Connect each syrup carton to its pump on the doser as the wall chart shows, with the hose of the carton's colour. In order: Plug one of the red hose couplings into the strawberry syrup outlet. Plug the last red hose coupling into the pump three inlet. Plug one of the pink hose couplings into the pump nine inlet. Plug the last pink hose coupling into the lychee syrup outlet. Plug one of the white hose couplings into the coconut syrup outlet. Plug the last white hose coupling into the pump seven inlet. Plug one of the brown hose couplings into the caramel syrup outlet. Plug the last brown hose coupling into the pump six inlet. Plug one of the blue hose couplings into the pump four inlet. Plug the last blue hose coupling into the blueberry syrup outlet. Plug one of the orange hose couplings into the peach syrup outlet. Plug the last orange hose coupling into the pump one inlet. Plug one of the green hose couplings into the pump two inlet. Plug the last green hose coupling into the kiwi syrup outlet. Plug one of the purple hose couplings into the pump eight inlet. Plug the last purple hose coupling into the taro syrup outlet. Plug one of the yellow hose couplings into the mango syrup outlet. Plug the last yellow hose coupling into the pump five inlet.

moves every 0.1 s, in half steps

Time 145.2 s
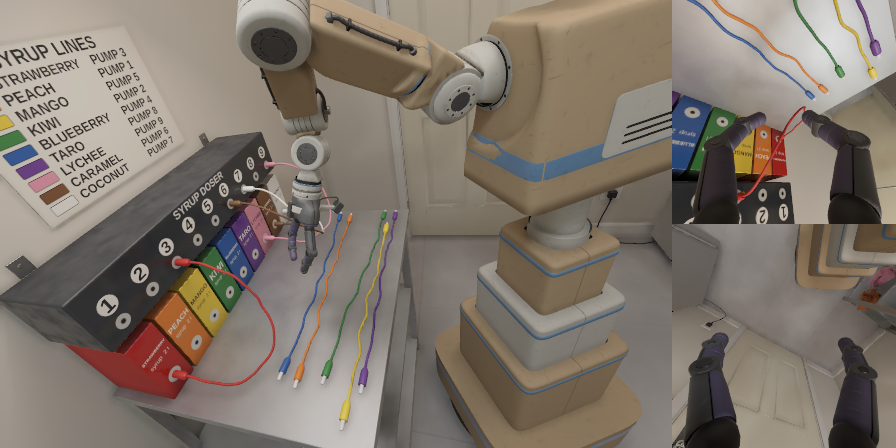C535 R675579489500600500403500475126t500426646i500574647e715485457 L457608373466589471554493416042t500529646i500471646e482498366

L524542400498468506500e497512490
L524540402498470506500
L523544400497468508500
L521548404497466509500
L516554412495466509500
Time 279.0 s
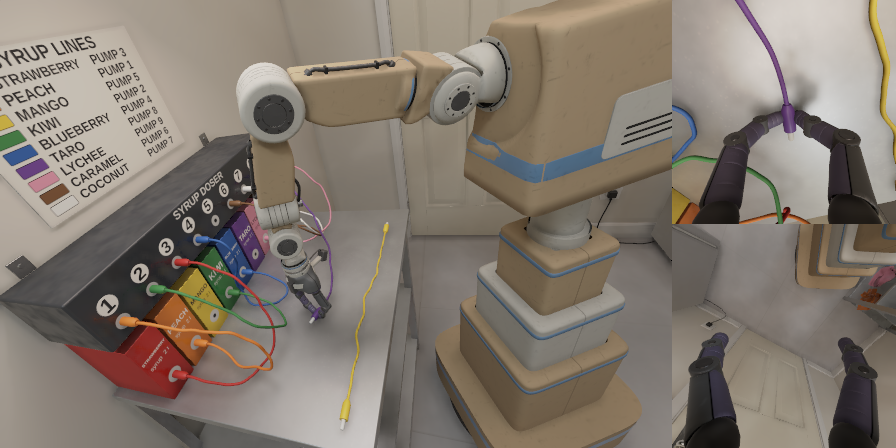C535 R675579489500600500403500475126t500426646i500574647e715485456 L455647374501600501579500439010t500519645i500493646e472522367

Lt500488495i500516492
Lt500496499i500506498
Lt500501500i500499500
Lt500503500i500497500
Lt500505500i500496500
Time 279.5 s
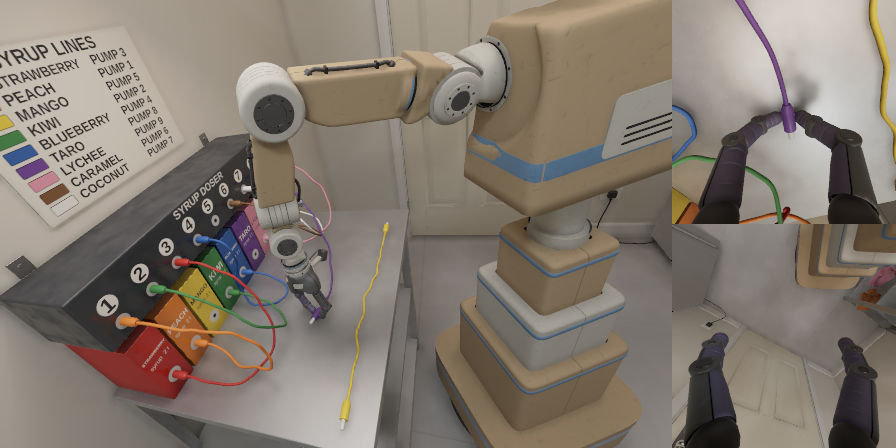C535 R675579489500600500403500475126t500426646i500574647e715485456 L455647374501600501580500439015t500521646i500490646e472522367

Lt500515500i500479500
Lt500517500i500476499
Lt500516500i500476499
Lt500504500i500485499
Lt500496501i500499501
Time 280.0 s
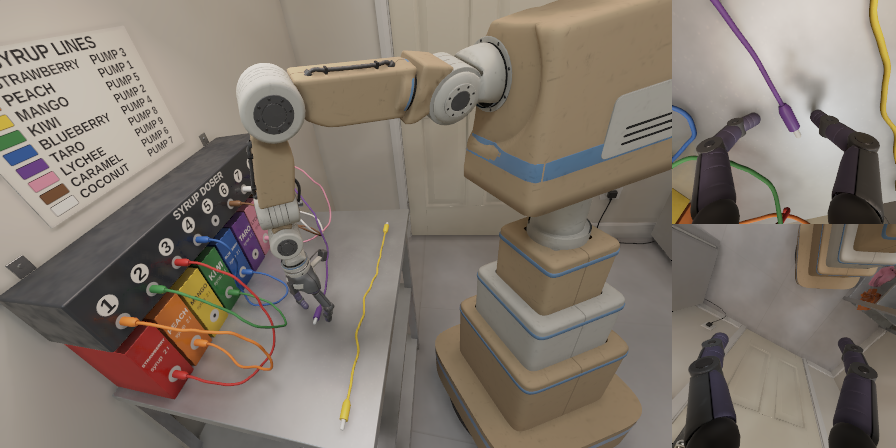C535 R675579489500600500403500475126t500426646i500574647e715485456 L455647374501600501580500439059t500539646i500463645e472522367

L503496499t500495500
Lt500495500i500504501
Lt500495500i500504501
Lt500498500i500501500
L503498497501500498500t500493499i500511498
